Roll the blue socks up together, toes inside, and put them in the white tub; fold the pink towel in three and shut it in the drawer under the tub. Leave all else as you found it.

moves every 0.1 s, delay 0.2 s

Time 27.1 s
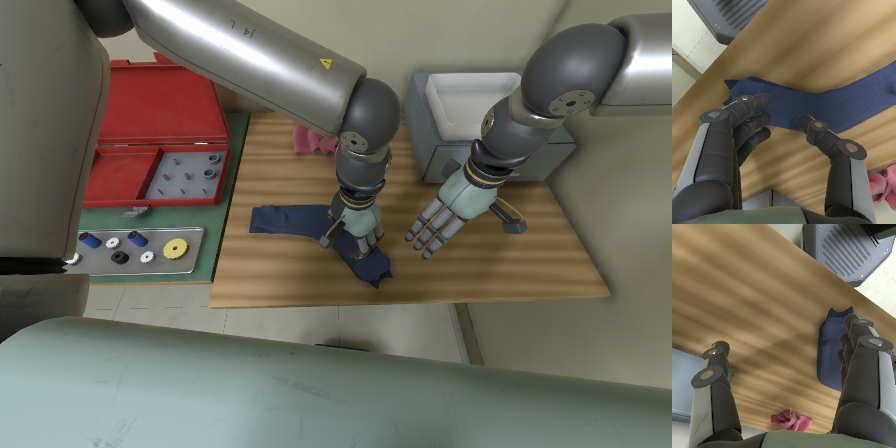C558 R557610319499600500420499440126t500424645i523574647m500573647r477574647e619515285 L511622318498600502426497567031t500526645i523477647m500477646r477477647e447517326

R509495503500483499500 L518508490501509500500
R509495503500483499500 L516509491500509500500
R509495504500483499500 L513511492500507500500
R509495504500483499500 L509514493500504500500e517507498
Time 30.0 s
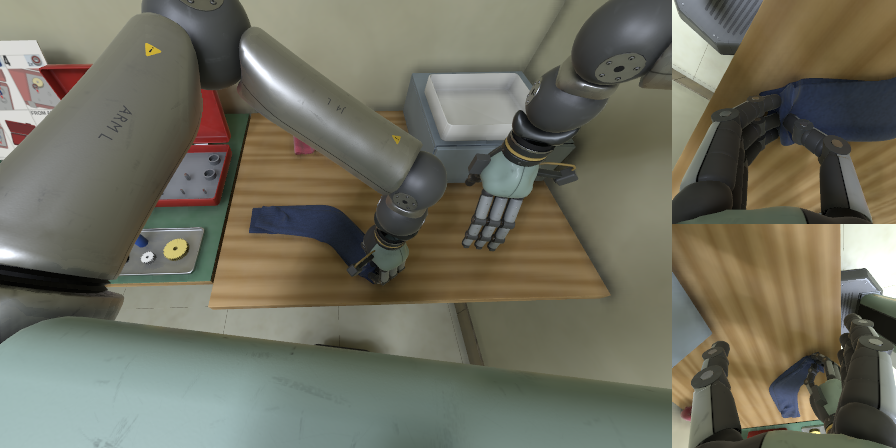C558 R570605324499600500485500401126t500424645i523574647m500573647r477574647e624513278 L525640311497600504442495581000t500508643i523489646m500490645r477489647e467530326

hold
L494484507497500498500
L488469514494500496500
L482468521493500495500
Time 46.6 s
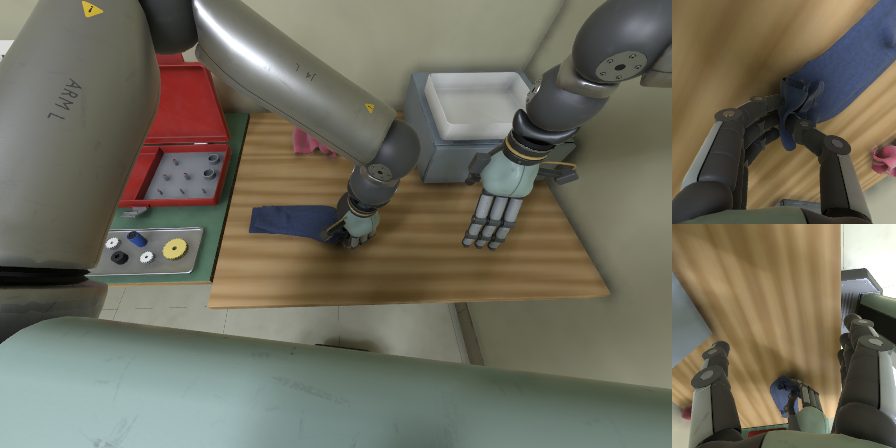C558 R570604324499600500485500401126t500424645i523574647m500573647r477574647e623512278 L509631330490598514443483580003t500509644i523490646m500488646r477489647e454520326

L483489508486483486500
L482492509486482485500e444515493
L482494509487482485500
L481497509488482485500
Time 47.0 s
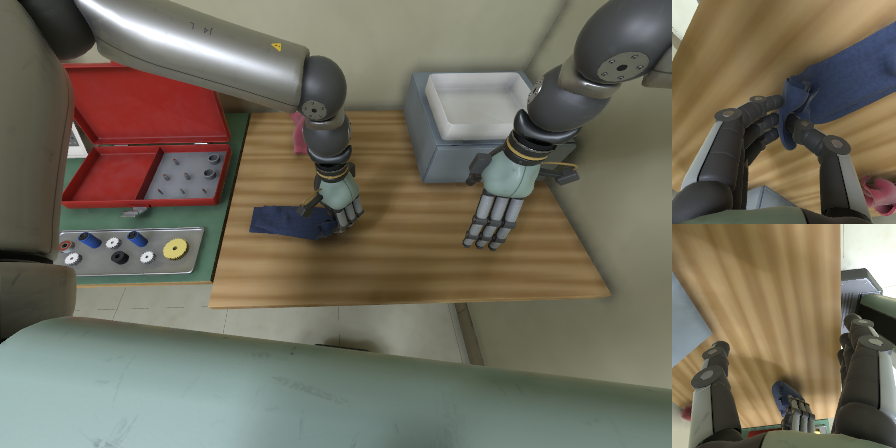C558 R571604324499600500485500401126t500424645i523574647m500573647r477574647e624512278 L502624334516598489426519565003t500509644i523490646m500488646r477489647e420525325

L480501508491482485500
L480504508493481484500
L481507508494480484500
L481510508495480484500
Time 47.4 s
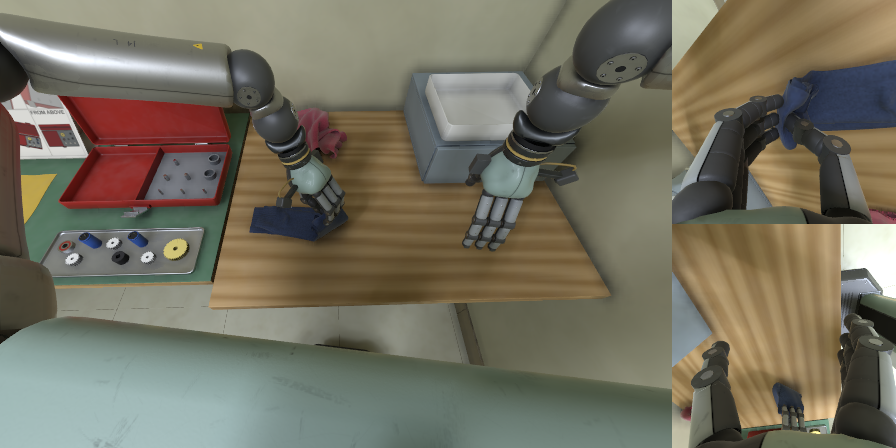C558 R571605324499600500485500401126t500424645i523574647m500573647r477574647e624513278 L496623338538591482419542541003t500509644i523490646m500488646r477489647e403532320

L480512509496483486500
L479513510497487490500
L479515511498492494500
L481516511
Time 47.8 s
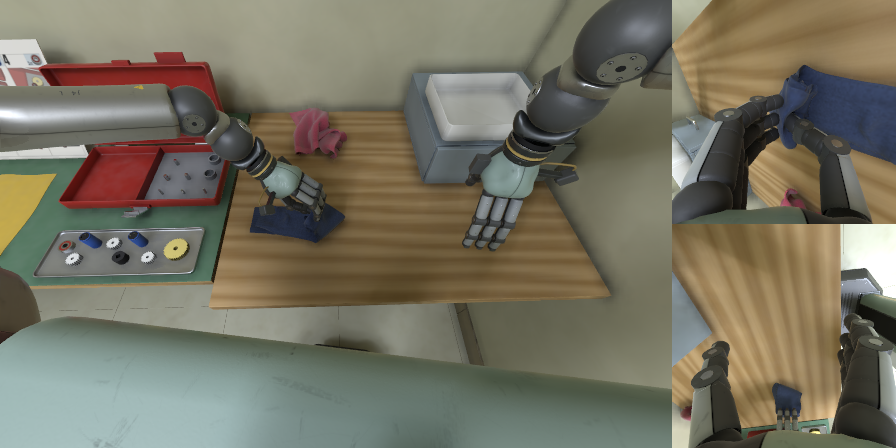C558 R571604324500600500485500401126t500424645i523574647m500573647r477574647e624513278 L488627343562578489424563514003t500509644i523490646m500488646r477489647e384545308

L489510507
L497503501
hold
hold
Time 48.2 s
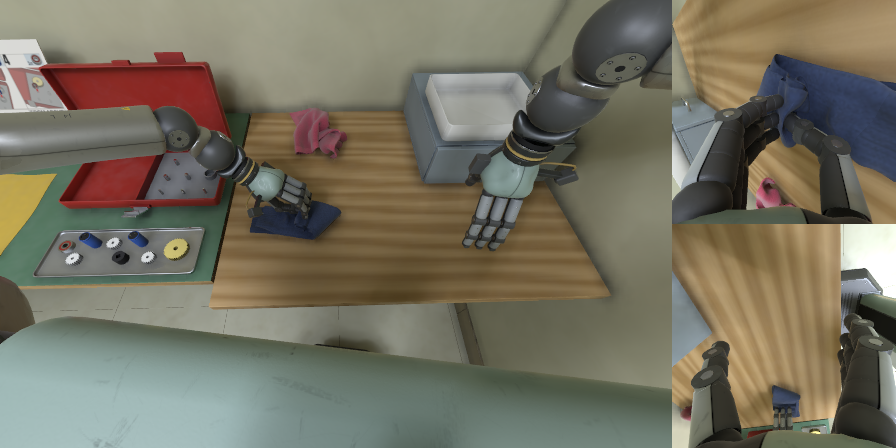C558 R571605324500600500485500401126t500424645i523574647m500573647r477574647e624513278 L480633348567574493426567508003t500509644i523490646m500488646r477489647e380549304

hold
hold
hold
L501499500
hold
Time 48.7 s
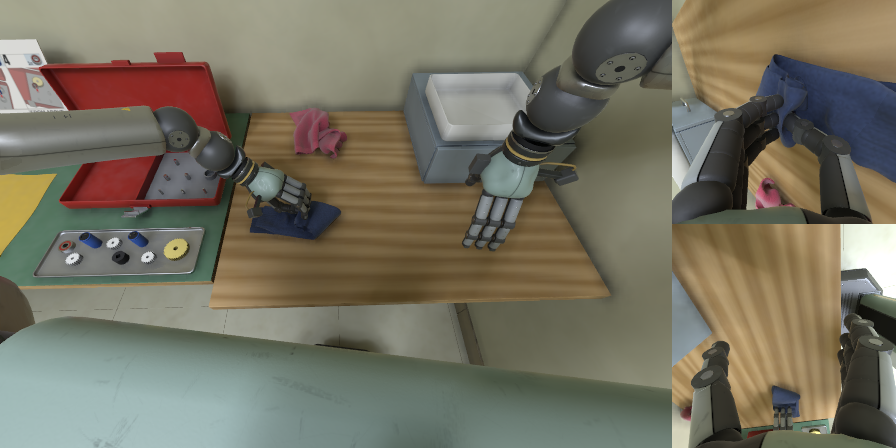C558 R571605324500600500485500401126t500424645i523574647m500573647r477574647e624513278 L480634347567574493426567508003t500509644i523490646m500488646r477489647e379549304

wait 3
Lt500505501i500498500m500501500r500500499
Lt500510501i500494500m500497500r500496499
Lt500514501i500490500m500492500r500491499
Lt500517500i500489500m500488500r500489500
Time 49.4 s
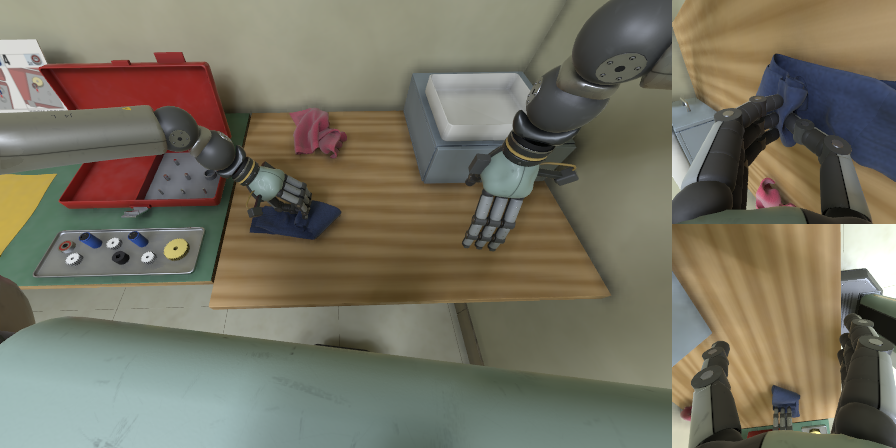C558 R571605324500600500485500401126t500424645i523574647m500573647r477574647e624513278 L480634348567574493426567508007t500513645i523489646m500487646r477488646e380549304

Lt500510500i500491500m500491500
Lt500504500i500495500
Lm500499500
hold
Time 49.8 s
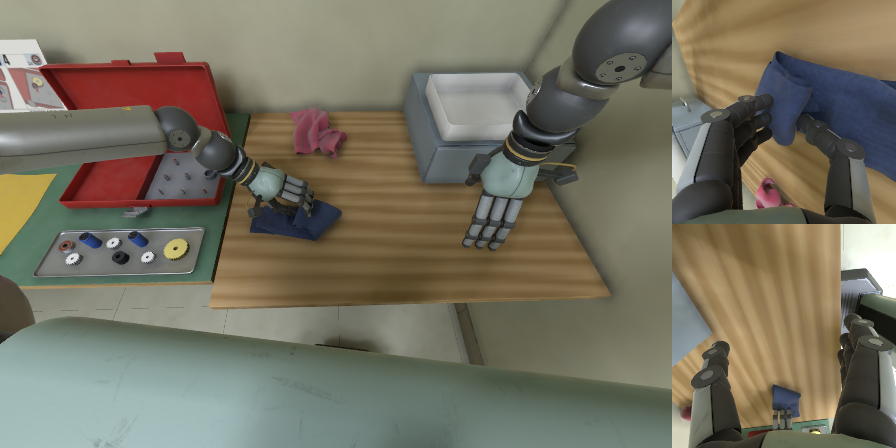C558 R571605324500600500485500401126t500424645i523574647m500573647r477574647e624513278 L480634348567574493426567508030t500526645i523478646m500477646r477478646e380549304

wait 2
L494492499
L488484500e494491493
L485480501e492488492
L487478501
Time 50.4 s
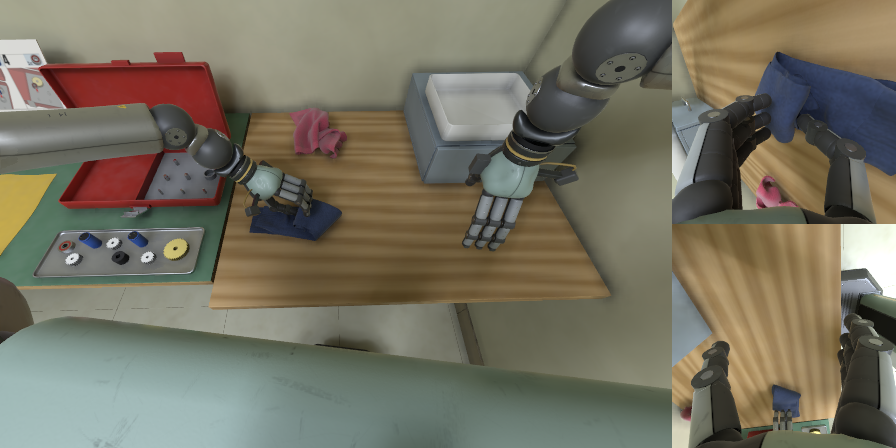C558 R571604324500600500485500401126t500424645i523574647m500573647r477574647e624513278 L477630348567574493426567508030t500525645i523477646m500477646r477477646e378547302

L492470500
L497465499
L499476499
L500492499
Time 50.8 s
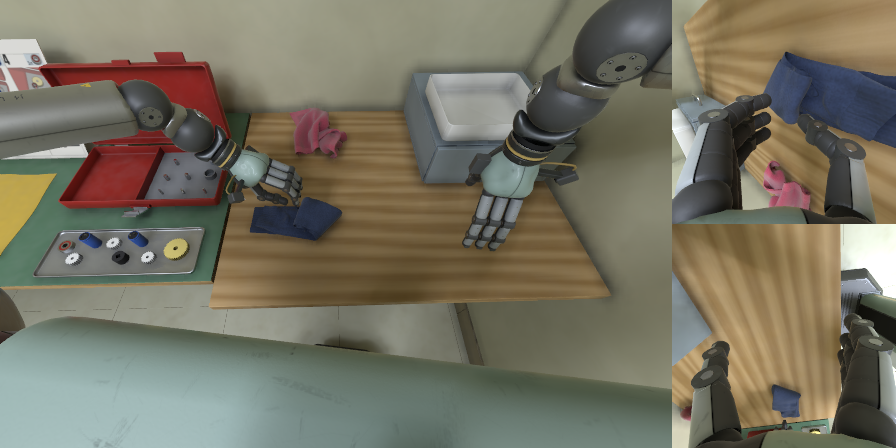C558 R571604324500600500485500401126t500424645i523574647m500573647r477574647e624513278 L474620348567574493426567508030t500525645i523477646m500477646r477477646e375544299

hold
hold
L509502496504505510500t500499500
L518505493509511519500
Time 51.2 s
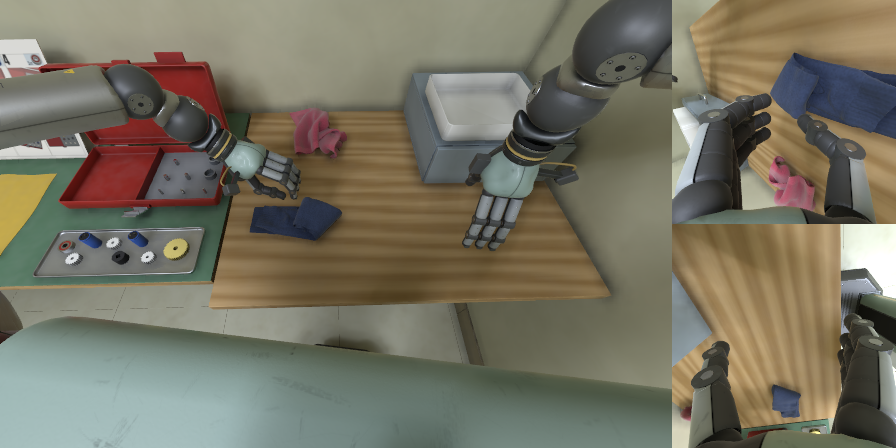C558 R571604324500600500485500401126t500424645i523574647m500573647r477574647e624513278 L473616348567574493426567508030t500525645i523477646m500477646r477477646e374542298

L523506493510513523500e542474538
L522508493510512523500e549472537
L520507492510512523500
L519507492510512523500
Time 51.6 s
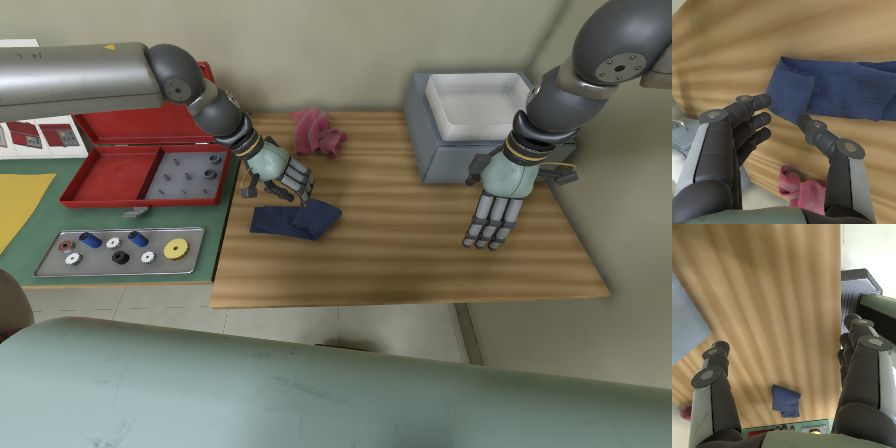C558 R571604324500600500485500401126t500424645i523574647m500573647r477574647e624513278 L480619346544590494414544526030t500524645i523477646m500477646r477477646e385535308

L520507492511512523500
L521507492511512523500
L521507492510512523500
L520508492509512523500e587483509
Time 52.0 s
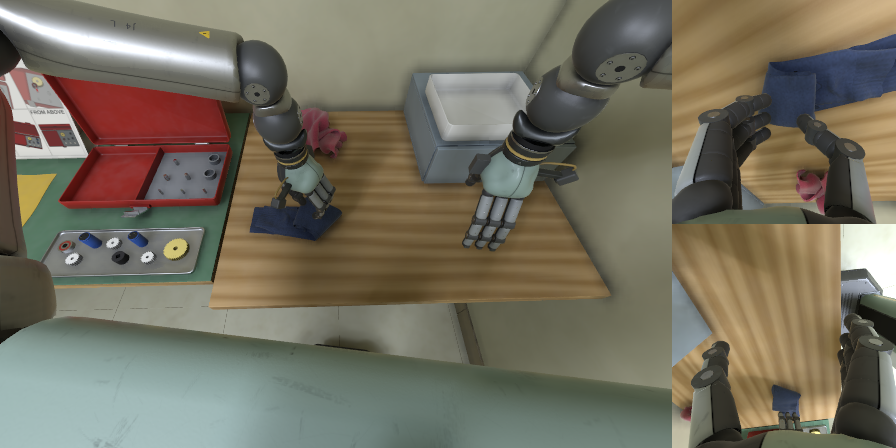C558 R571604324500600500485500401126t500424645i523574647m500573647r477574647e624513278 L490623342506600506413502549029t500524645i523477646m500477646r477477646e418523324

L517511492509511521500e587483499
L514514493508510518500e578490493
L508518496505506511500e551503495
L503521498
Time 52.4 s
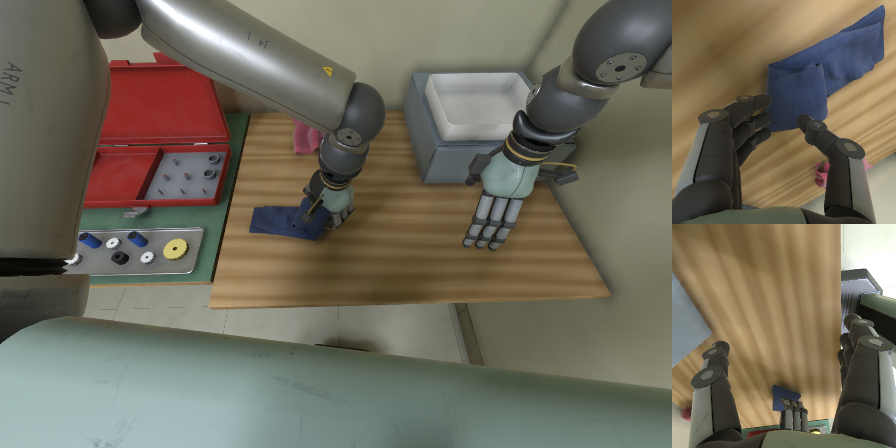C558 R570605324500600500485500401126t500424645i523574647m500573647r477574647e624513278 L496628340479596519424472559029t500524645i523477646m500477646r477477646e446517326

L500524498
L499523499
L499514499
L500504498
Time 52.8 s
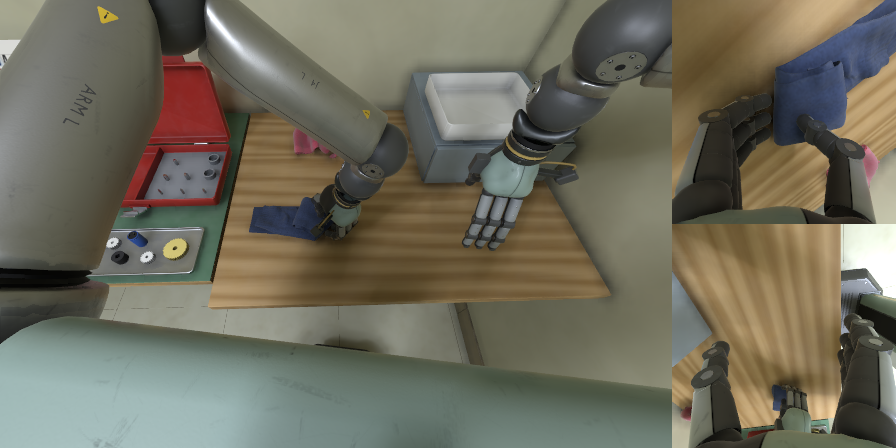C558 R570604324500600500485500401126t500424645i523574647m500573647r477574647e624512278 L498638339474594522428466561029t500524645i523477646m500477646r477477646e461523326

hold
Li500499501m500499501
Lm500498501r500498501
Lr500497501
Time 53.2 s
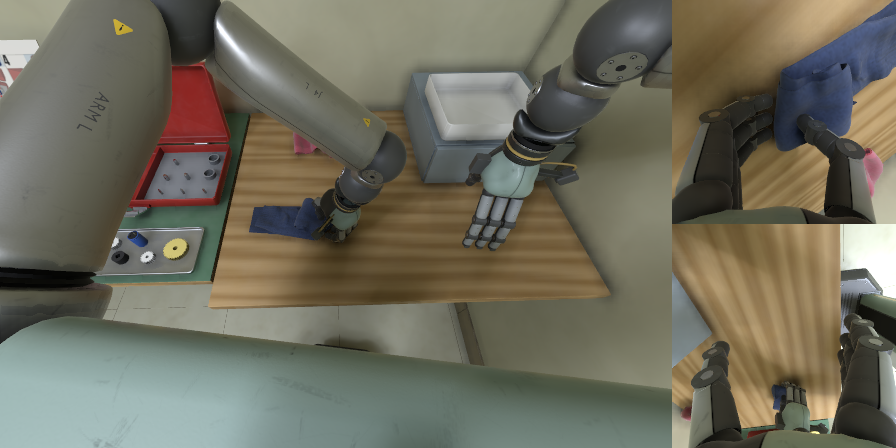C558 R570604324499600500485500401126t500424645i523574647m500573647r477574647e624513278 L498639340474594522428466561028t500524645i523479646m500479646r477479646e461523326

Li500498501m500497501
hold
L499502499i500497502r500496502
L499503499m500496502
hold
Li500496502r500495502
Li500495501
Lm500495501r500494501
hold
Li500495501m500494501r500493501
Lt500499500i500498501m500498501r500497501
L499504499502500503500t500495500i500503501m500503501r500503501
L499503500504500506500i500504501m500504501r500504501
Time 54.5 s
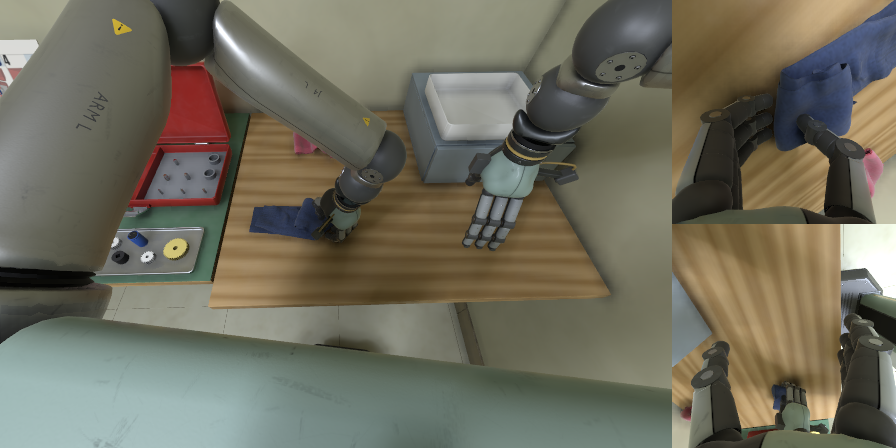C558 R570604325500600500485500401126t500424645i523574647m500573647r477574647e624513278 L498639340474594522428466561028t500524645i523479646m500479646r477479646e461523326

L497503501506500507500t500498499i500500501m500499500r500499500
L497503501506500507500t500487495i500506498m500505498r500505498
L497502500504500505500t500476490i500511496m500511496r500511496
L497501500502500502500t500474488i500513495m500513496r500513496
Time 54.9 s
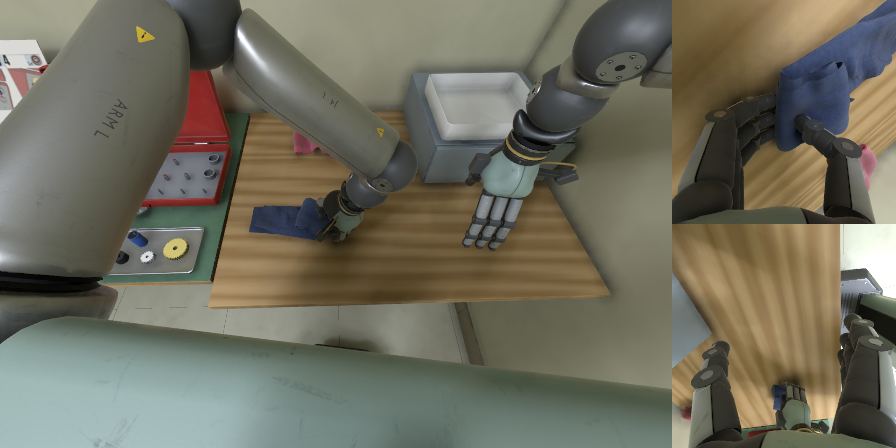C558 R570604325499600500485500401126t500424645i523574647m500573647r477574647e623513278 L498639340467590528431457559021t500521645i523483646m500482646r477483646e469525324

Lt500483492i500509497r500509497
Lt500493498i500504500m500507499r500503500
Lt500499500i500500501m500505499r500499501
Lt500502502i500499501m500504500r500497502
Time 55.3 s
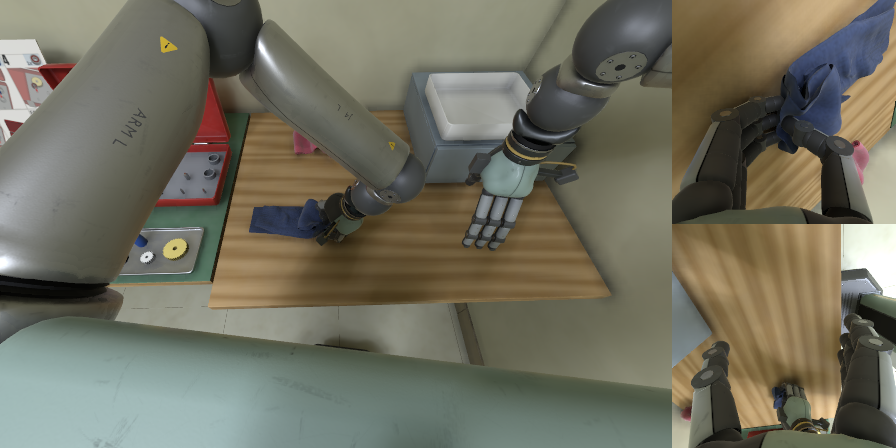C558 R570604324500600500485500401126t500424645i523574647m500573647r477574647e624512278 L497640340464588530433453557001t500506639i523492643m500487645r477493643e471525324

L499500499t500503502i500498501m500503500
L498501499t500504503i500498501m500502500r500497502
Lt500504502m500501500
L498500499t500503502i500499501
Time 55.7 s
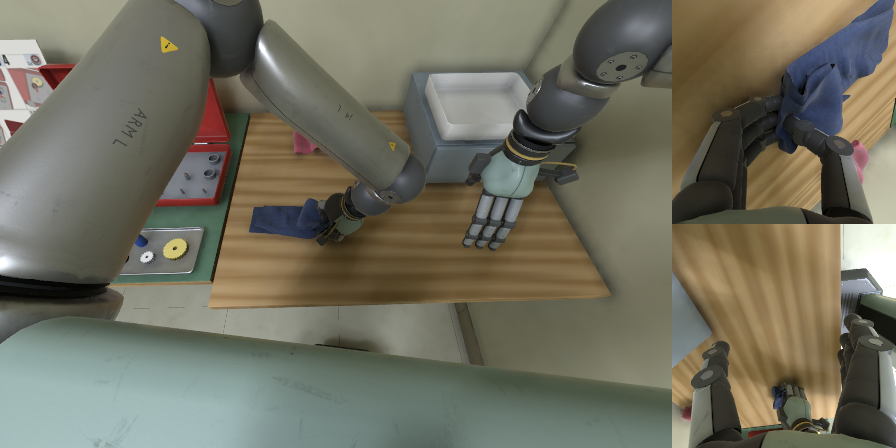C558 R570604324499600500485500401126t500424645i523574647m500573647r477574647e624513278 L497640340464588530433453557003t500508641i523490645m500487646r477490645e471525324

hold
Lt500502501
hold
Lt500500502i500502501m500500501r500502501
Lt500491498i500504501m500513495
Li500505501m500517492
Li500503500
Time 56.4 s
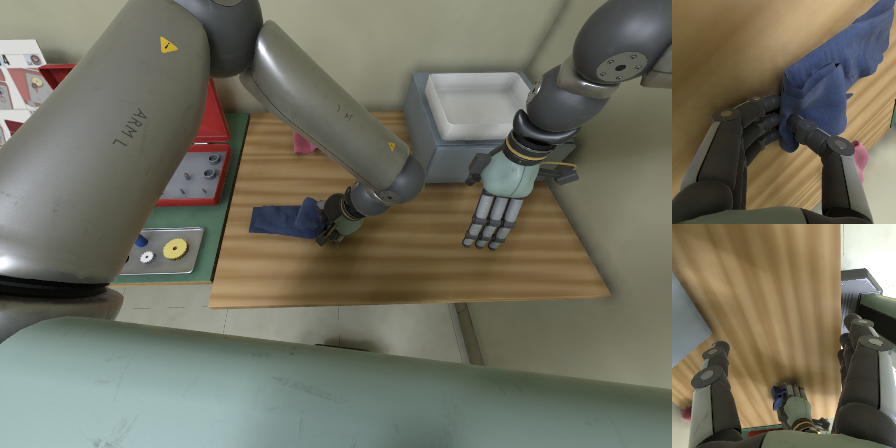C558 R570604324499600500485500401126t500424645i523574647m500573647r477574647e624513278 L497640340464588530433453557006t500512644i523489646m500488646r477489646e471525324

Li500500499
Li500499499
hold
Li500499500
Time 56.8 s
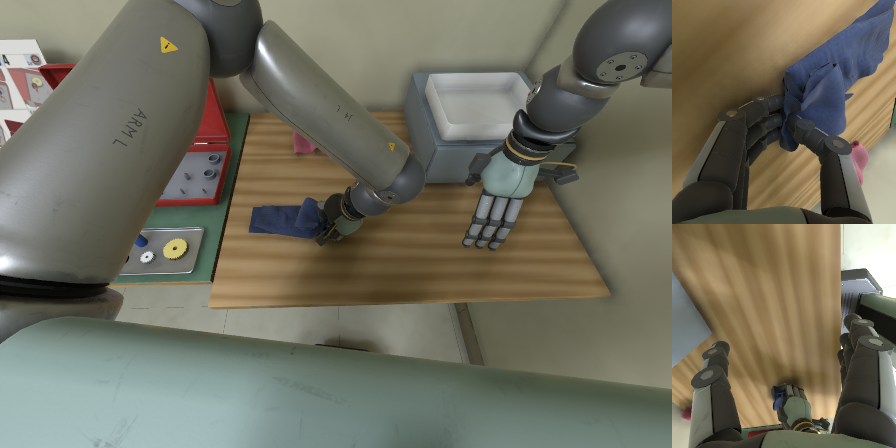C558 R570604324500600500485500401126t500424645i523574647m500573647r477574647e624513278 L497640340464588530433453557001t500510644i523491647m500492645r477491647e471525324

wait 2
L494486500492500490500
L488473500484499481500e423473509
L484470501483497478500
L484474500485494478500
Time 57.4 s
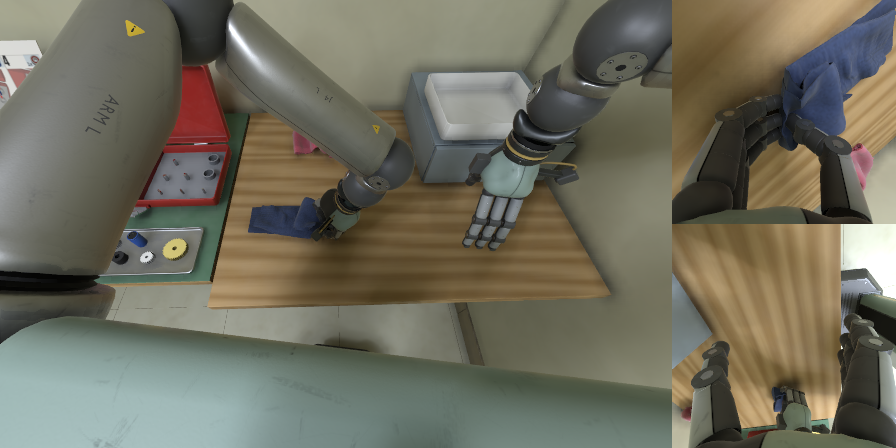C558 R570605324499600500485500401126t500424645i523574647m500573647r477574647e623513278 L495636340472593523429464560001t500510644i523490647m500492645r477491647e463523325

L485480501488488479500
L484486501491482481500
L483490501492479482500
L482492500492478482500
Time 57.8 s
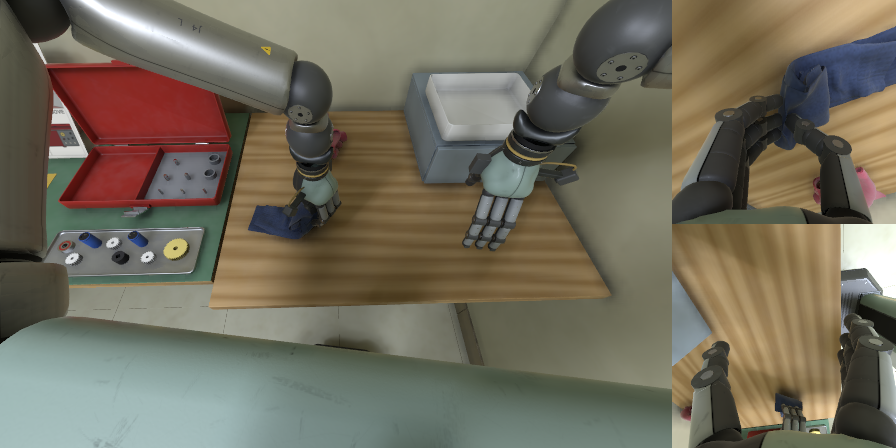C558 R571604324499600500485500401126t500424645i523574647m500573647r477574647e624513278 L489626340506600500413505550001t500510644i523490647m500492645r477491647e421519323

L481493501492478482500
L481494501493478482500e445520473
L480498500496478482500
L480502499499479481500
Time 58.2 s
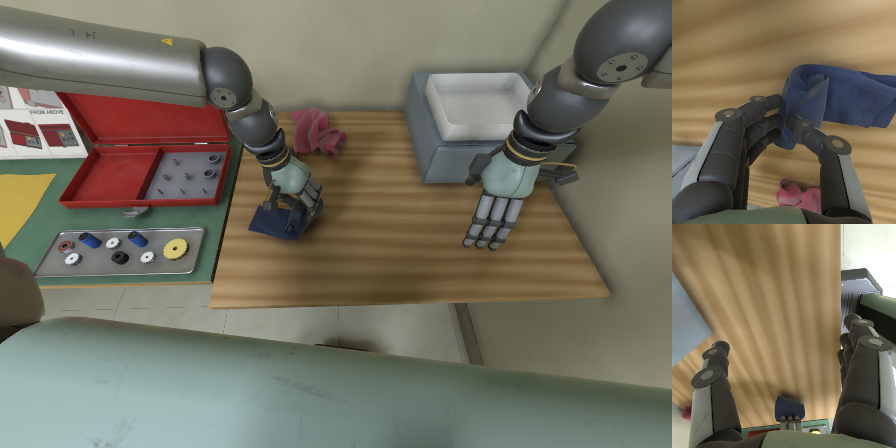C558 R571604324499600500485500401126t500424645i523574647m500573647r477574647e624513278 L483623341530595495407530522001t500510644i523490647m500492645r477491647e400525317

L479506499501479481500
L477508500502479481500
L477510500502480483500
L476512500501483485500
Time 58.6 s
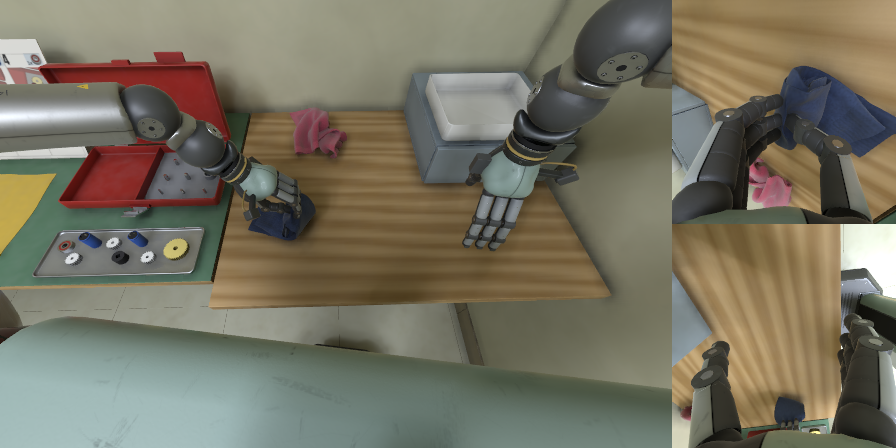C558 R571604324500600500485500401126t500424645i523574647m500573647r477574647e624513278 L474624342555583508417556492001t500510644i523490647m500492645r477491647e376537300

L475514501501490491500
L475516502
L485510502
L495503500500500500500
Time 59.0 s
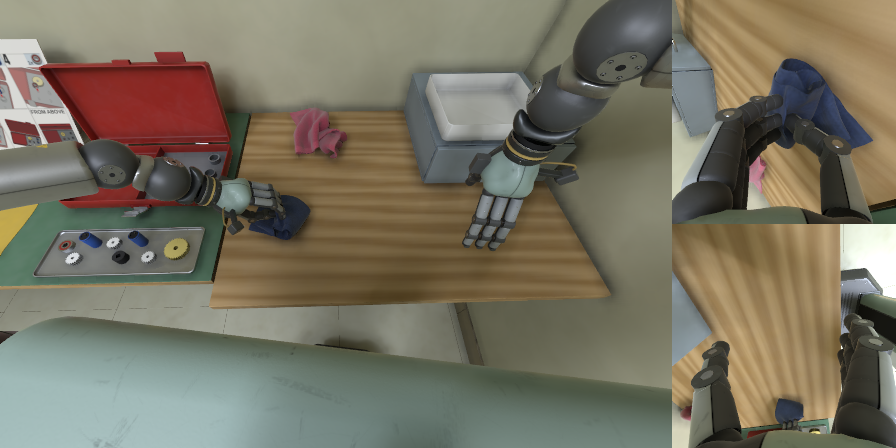C558 R571604325500600500485500401126t500424645i523574647m500573647r477574647e624513278 L462631344566572522432569478001t500510644i523490647m500492645r477491647e363548279

hold
hold
L501499499
hold
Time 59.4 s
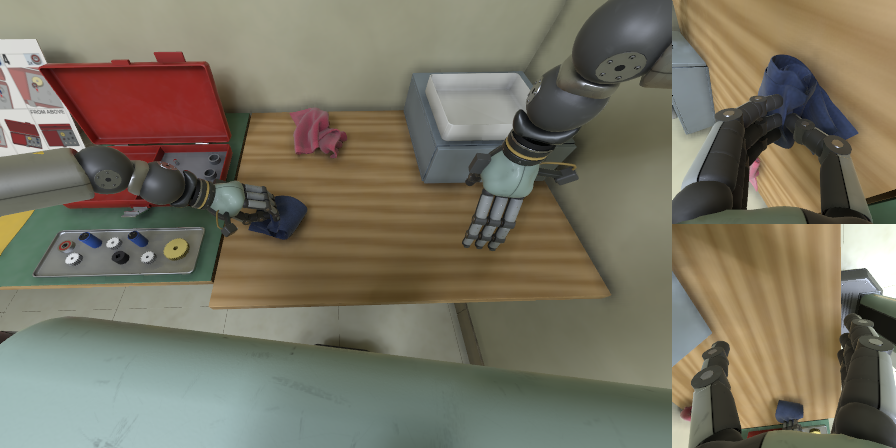C558 R571604324500600500485500401126t500424645i523574647m500573647r477574647e624513278 L460632344566572522432570477001t500510644i523490647m500492645r477491647e363549278

L501499500
L502499500
hold
hold
hold
